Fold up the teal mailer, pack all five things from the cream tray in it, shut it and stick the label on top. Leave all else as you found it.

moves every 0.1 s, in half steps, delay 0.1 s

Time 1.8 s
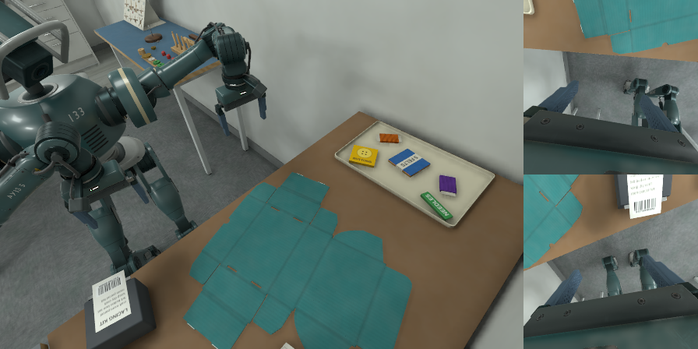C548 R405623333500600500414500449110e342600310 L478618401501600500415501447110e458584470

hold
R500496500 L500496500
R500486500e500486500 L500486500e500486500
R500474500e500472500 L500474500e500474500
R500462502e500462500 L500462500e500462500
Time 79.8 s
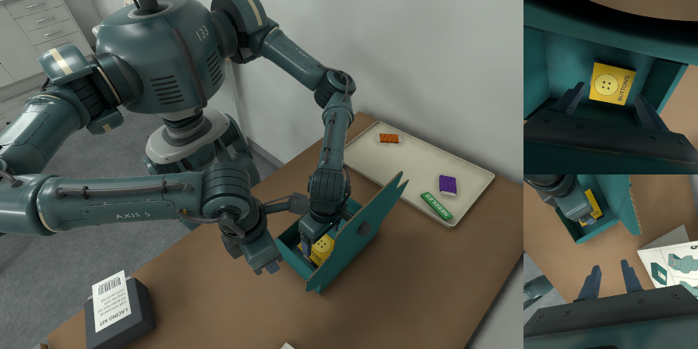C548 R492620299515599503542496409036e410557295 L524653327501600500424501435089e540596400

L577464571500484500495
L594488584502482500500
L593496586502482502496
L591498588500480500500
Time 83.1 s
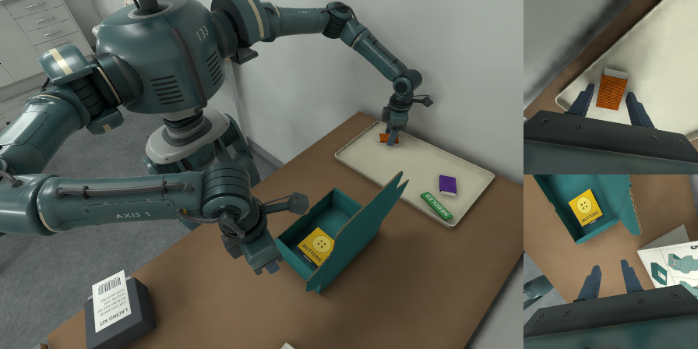C548 R492620299515599503542496409036e410557295 L600669429500600501479501402057e552583478

L500498500500500500472
hold
hold
hold
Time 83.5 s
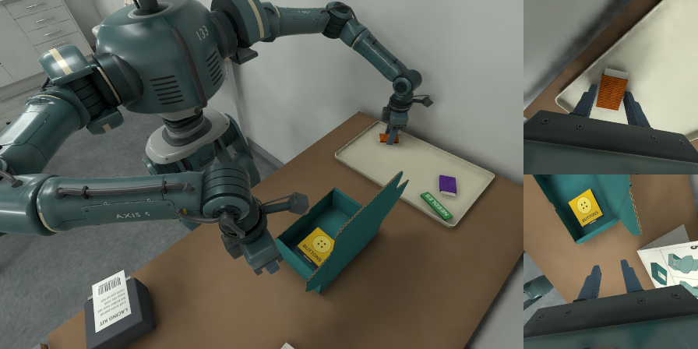C548 R492620299515599503542496409036e410557295 L600668429500600501479501402044e552583478

hold
hold
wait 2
L500466498
L497432494
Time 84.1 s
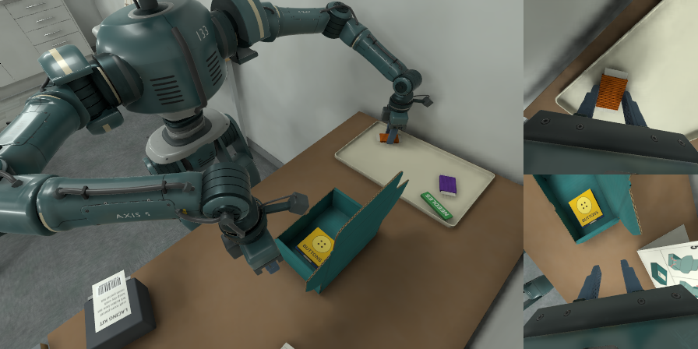C548 R492620299515599503542496409036e410557295 L600668429500600501479501402041e552582478

L481416468500504500500
L464424438500510500500
L451448410500514500500
L441472395500516500500
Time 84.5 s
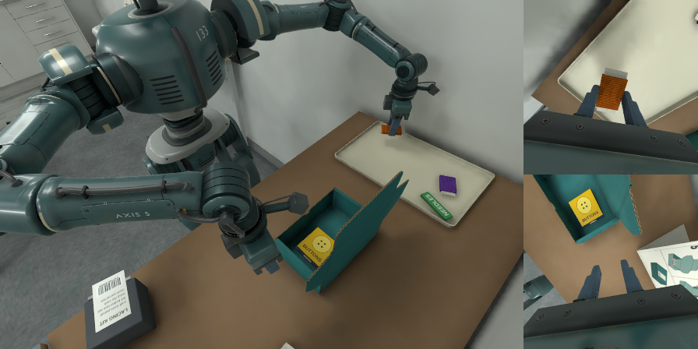C548 R492620299515599503542496409036e410557295 L595651421501600501474501403041e552578480

L437484389500518502500
L437484389500518502500e521520436
L437482389500518500500
L437482389500518500500
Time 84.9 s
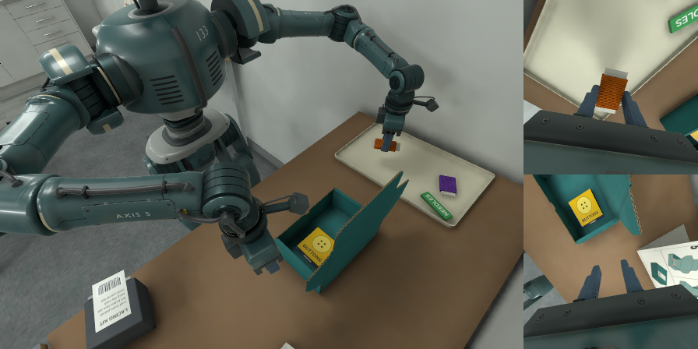C548 R492620299515599503542496409036e410557295 L582647397501600501462501408041e556583469

L437484389498518502500
L437484391498518500500
L435488393500518500500e504512404
L433490392500520500500
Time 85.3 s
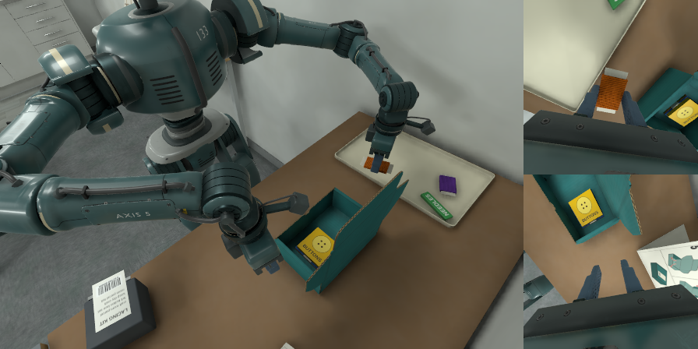C548 R492620299515599503542496409036e410557295 L568644373501600500450501414041e558587451

L426494398500524500500
L420498401498526500500
L415504407498528500500
L417514411500528500500
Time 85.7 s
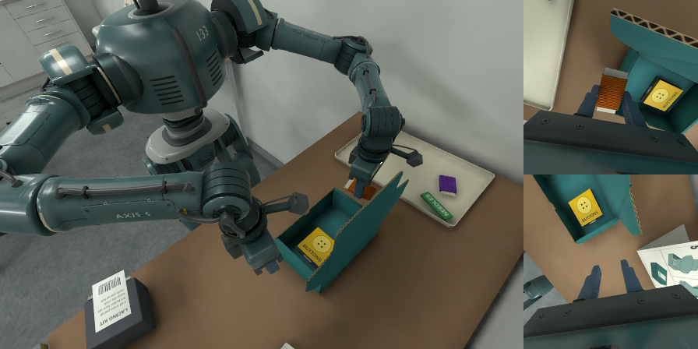C548 R492620299515599503542496409036e410557295 L552643352501600500435501424041e556590429

L437542435500522500500e471514431
L458574459498516500500
L482594482
L494596495
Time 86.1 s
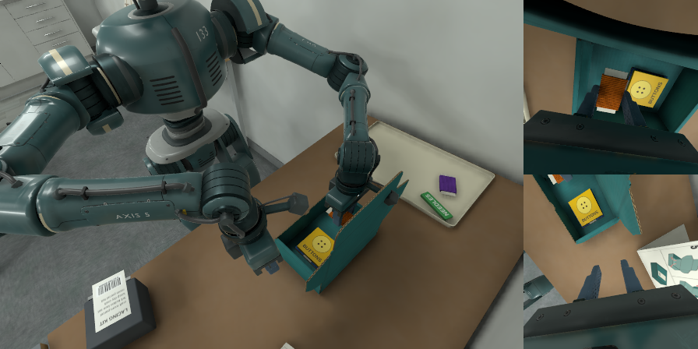C548 R492620299515599503542496409036e410557295 L539654339501600500425501434041e550594414

L500576502
L502552502
L502526500
hold
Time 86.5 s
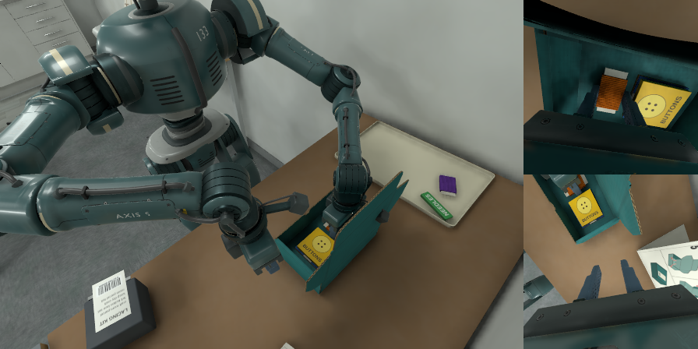C548 R492620299515599503542496409036e410557295 L540668339501600500425501434041e546601413

hold
L500502500500500500515
L500502500500500500508
hold
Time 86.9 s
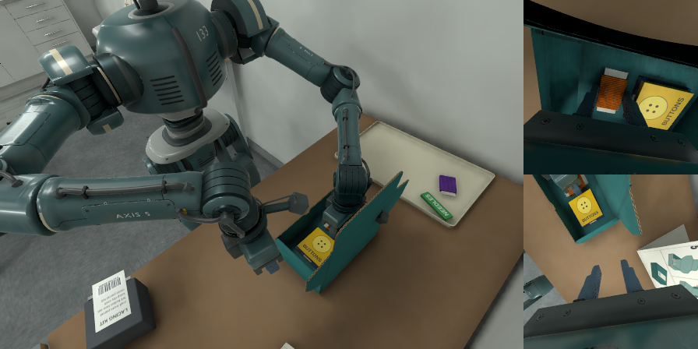C548 R492620299515599503542496409036e410557295 L540669339501600500424501434047e546601413

hold
L500494500
L500468500
L500434500
L500404500
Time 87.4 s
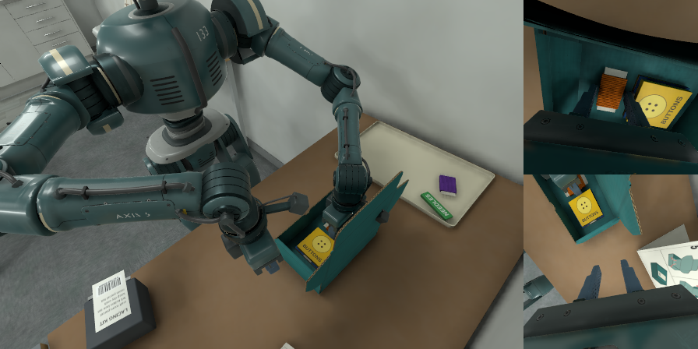C548 R492620299515599503542496409036e410557295 L539664339501600500424501434049e547599414

L507390507498498500506e527450509
L533412532493494493500
L564446559488490485508
L584474577484488480500
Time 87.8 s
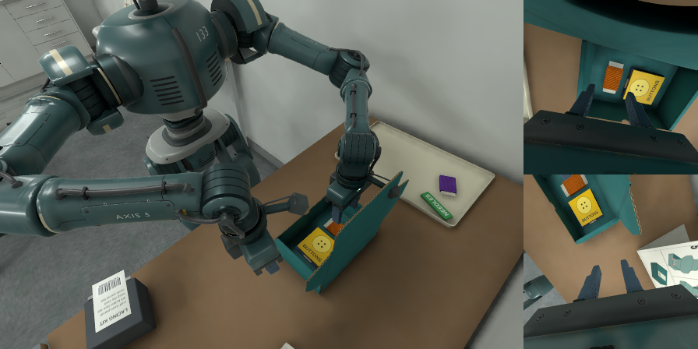C548 R492620298515599503542496409036e410557295 L542646342504600497426501433055e552592418

L590488584480488480506
L590494584480488480500
L590494582482488480507
L597498575484486480500e500478599
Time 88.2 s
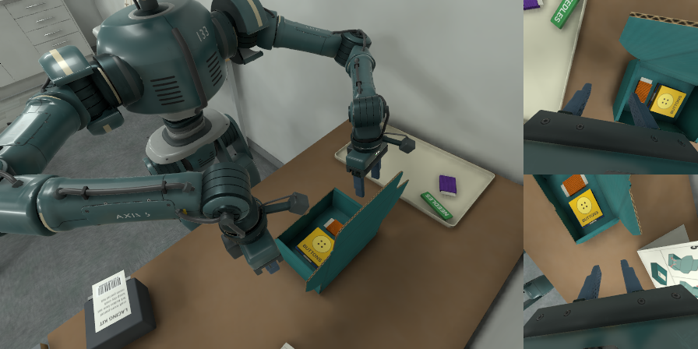C548 R492620299515599503542496409036e410557295 L561642359519597484432501426067e558589442

L602504565486484482507e495478582
L609516552489480487500e494486554
L613524536493480491507
L616530520496478496500
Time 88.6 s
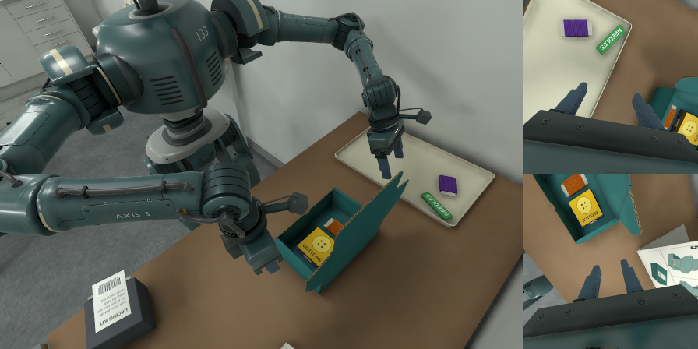C548 R492620299516599503542496409036e410557295 L583643373534591477442501419081e558585460

L617534512498478498510
L616536506500478498500
L608534505500478498500
L584526503500484500500
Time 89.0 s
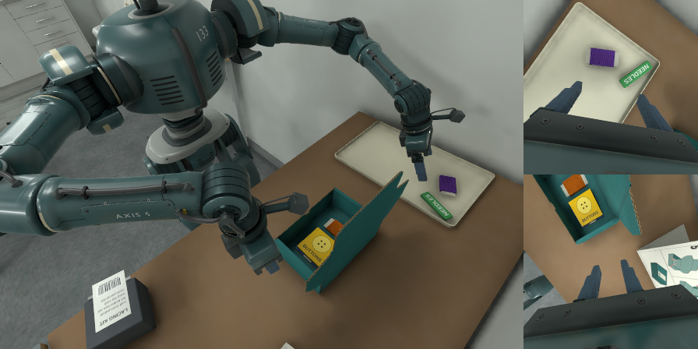C548 R492620299515599503542496409036e410557295 L608650376538591482456501410098e558588455

L558518502500488500500
L528508499
L508502497
hold
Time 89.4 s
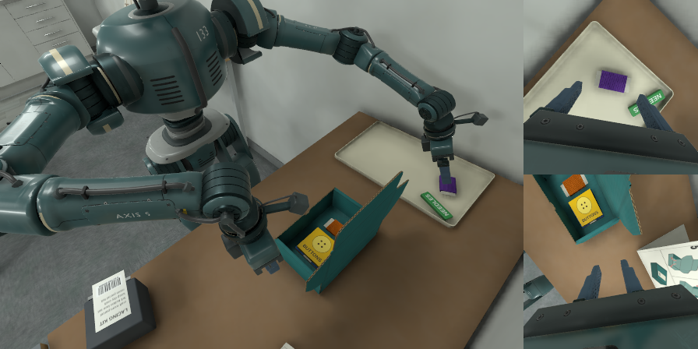C548 R492620299515599503542496409036e410557295 L621654377539591485464500407098e558590446

hold
hold
hold
L511532489
L524562480
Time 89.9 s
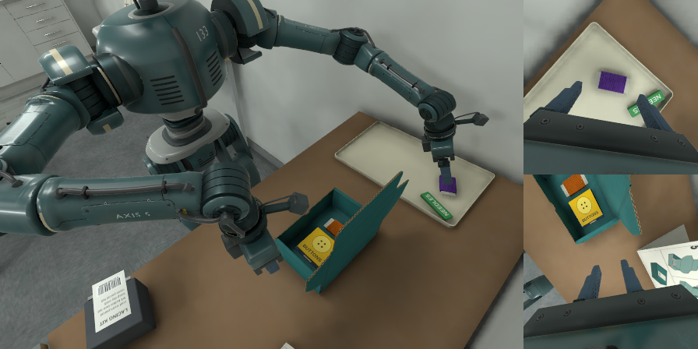C548 R492620299515599503542496409036e410557295 L621654377540590485464500407098e558590446

L526566483
L521550488
L513526495
L504510498
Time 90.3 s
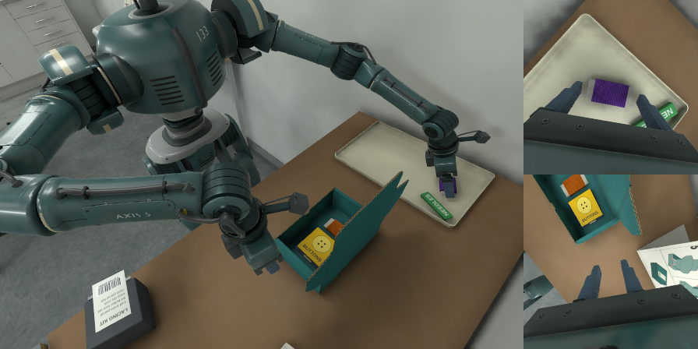C548 R492620299515599503542496409036e410557295 L626667373539591485464500407098e555596435

hold
L500500500500500498472
hold
hold
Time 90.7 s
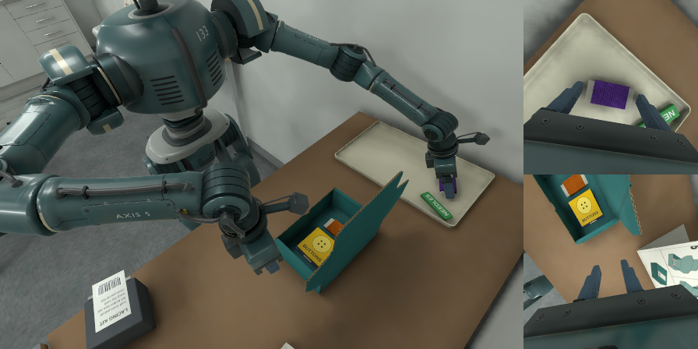C548 R492620299515599503542496409036e410557295 L626667373540590485464501407091e555596434

hold
hold
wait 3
L492468503
L479438504500502500500e517466550
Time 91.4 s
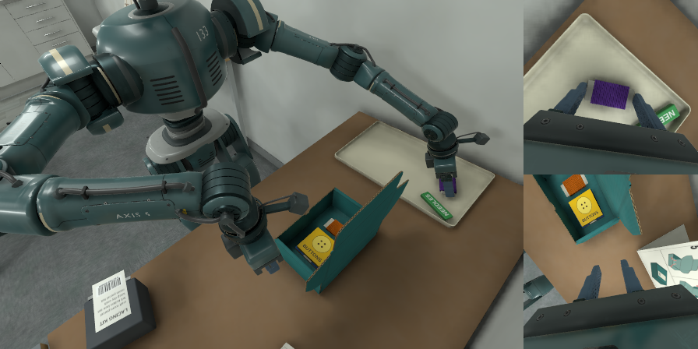C548 R492620299515599503542496409036e410557295 L626667373540590485464501407083e555596434

L455420505498506502500
L427422504500510502500
L401436502500516502500
L383454500500522502500
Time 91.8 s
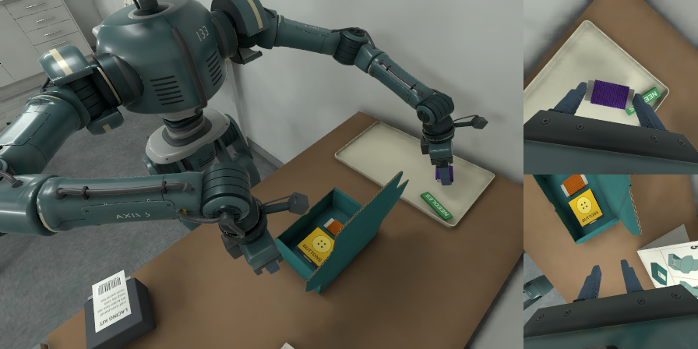C548 R492620299515599503542496409036e410557295 L617652374540590483460500408083e558589448

L374468497500524502500
L372472492502524502500
L371476480502522502500
L377480465502520502500e503498490
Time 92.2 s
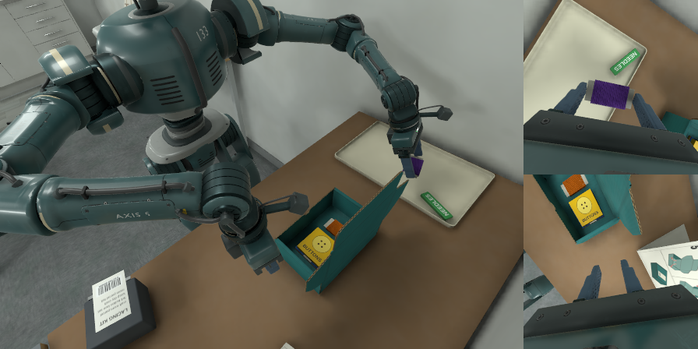C548 R492620299515599503542496409036e410557295 L592644374537590477446500416083e557586460

L385488444500518502500e506506462
L391496426500516500500
L400502415500514500500
L407504410500512500500
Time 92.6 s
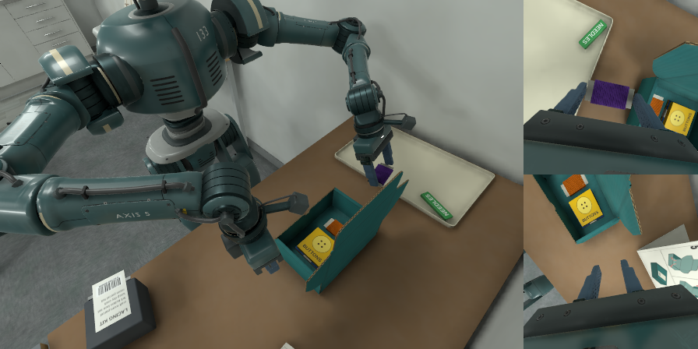C548 R492620299515599503542496409036e410557295 L567641363533590473435501424083e558588453

L407504408500510502500
L409504410500510500500e481518395
L409504410500510500500e473516395
L409506408500510500500e465514396
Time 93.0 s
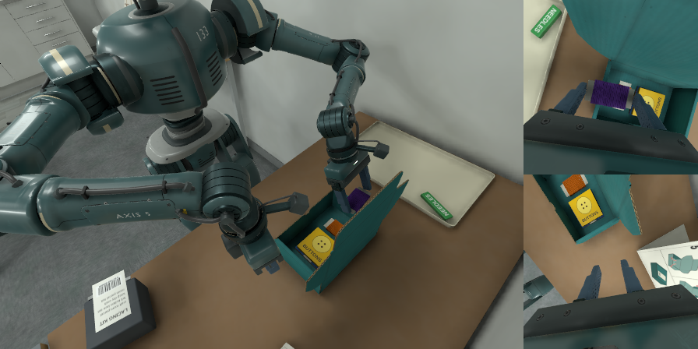C548 R492620299515599503542496409036e410557295 L547642344531590470429501429083e555594431

L415518413500510500500e458516403
L424532424498510500500e454520419
L451562453e463530454
L482586482
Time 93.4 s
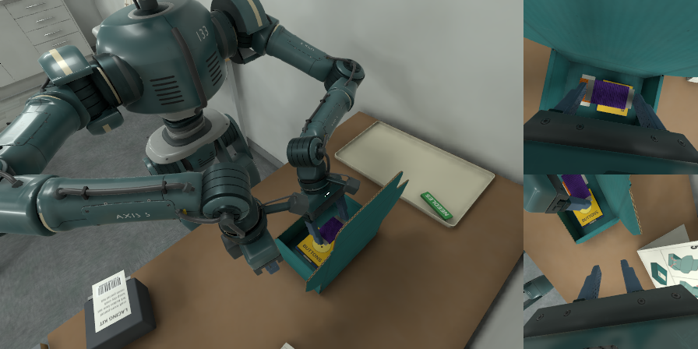C548 R492620298515599503542496409036e410557295 L529646325529590468425501434083e546597410

L498580500
L502556502
L502530502
hold
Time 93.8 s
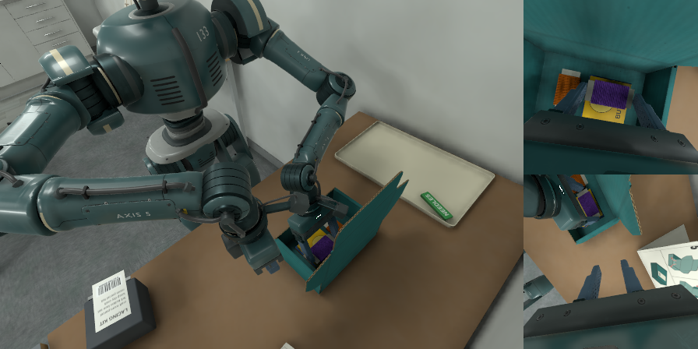C548 R492620299515599503542496409036e410557295 L527661323528590468424501435083e542604409

hold
L500504502502500500514
L500504502502500500507
hold
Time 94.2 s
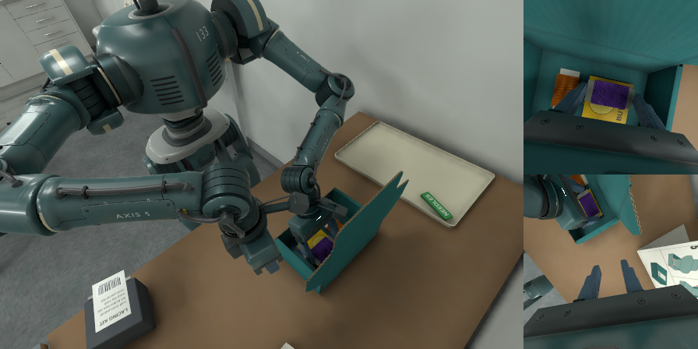C548 R492620299515599503542496409036e410557295 L527662323529590468424501435083e541604409

hold
L500484500
L500452498
L508422505
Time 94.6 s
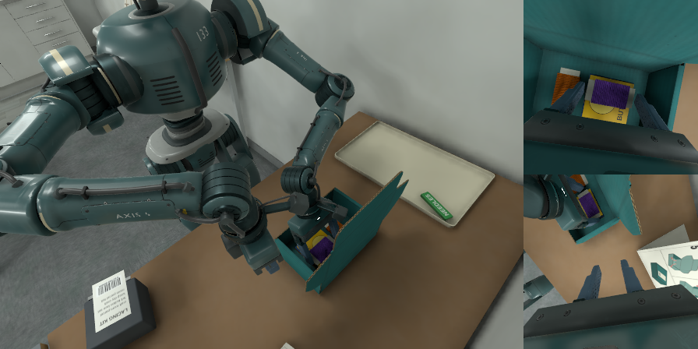C548 R492620299515599503542496409036e410557295 L527662323529590468424501435090e542604409

L518404516500502500500e533454516
L536416538500504500494e542456539
L564452563500504500500e548468576
L584486583500506502493
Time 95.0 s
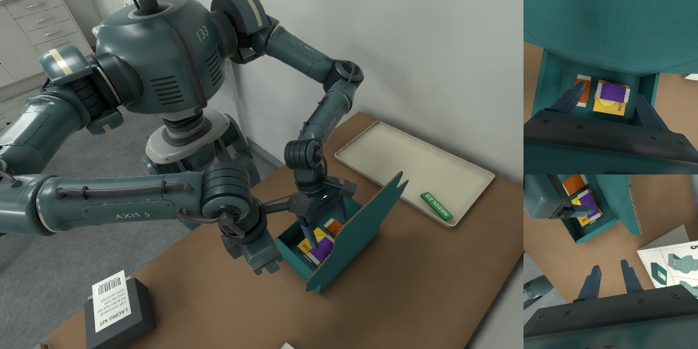C548 R492620298516599503542496409036e410557295 L530644327528590467423501436086e548596413

L591496590500508500500
L589498590500508500495
L589496590500506500500
L589496588500506500495
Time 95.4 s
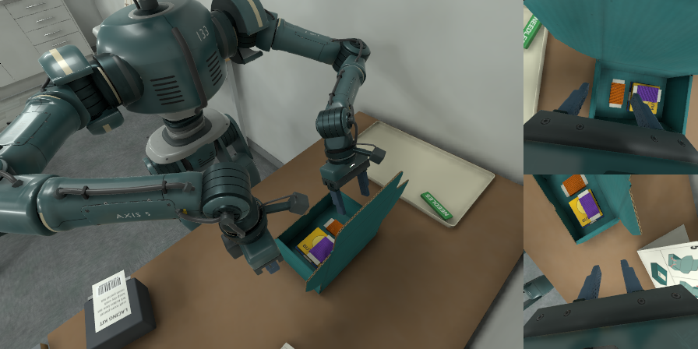C548 R492620299515599503542496409036e410557295 L551641348526590465419500441074e557591442

L591498588502506500500e505462603
L594502580502508500493
L604508565500510500500
L610520542500514500491
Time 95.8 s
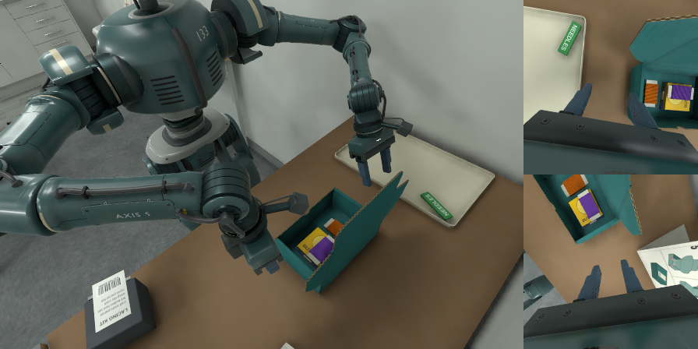C548 R492620299515599503542496409036e410557295 L569641364524590465417501445062e558585458

L618530508500518498500
L615538480500520498491
L608544463500520498500
L595540460500518498495
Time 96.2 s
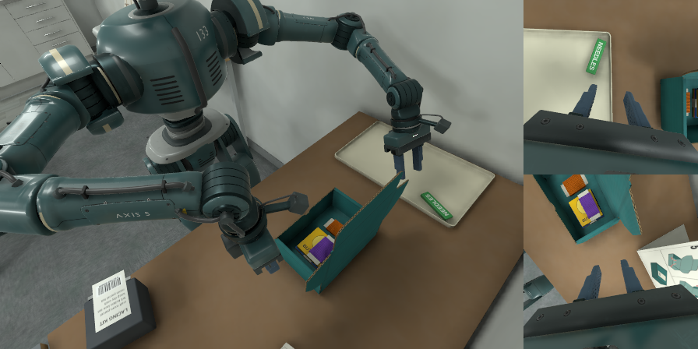C548 R492620299515599503542496409036e410557295 L593647367519591462410500456045e558586458

L570530467500514498500
L543518478500508498500
L517508490
hold
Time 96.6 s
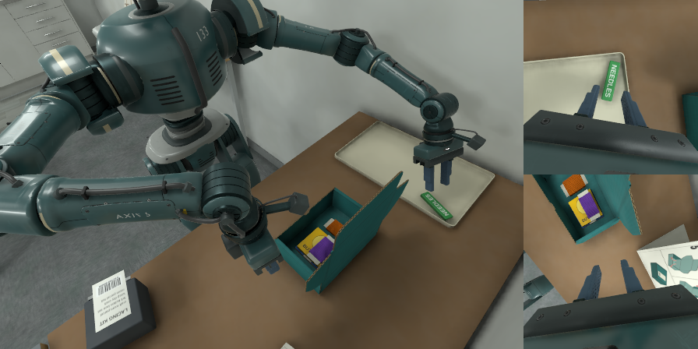C548 R492620298515599503542496409036e410557295 L608654360514591460406500465040e558590443

hold
hold
hold
hold
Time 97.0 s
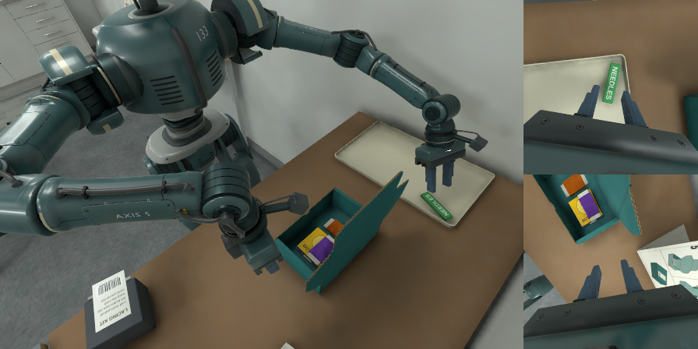C548 R492620299515599503542496409036e410557295 L608654360515591460406500465040e558591442

hold
L498502500
hold
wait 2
L501520492500502500500
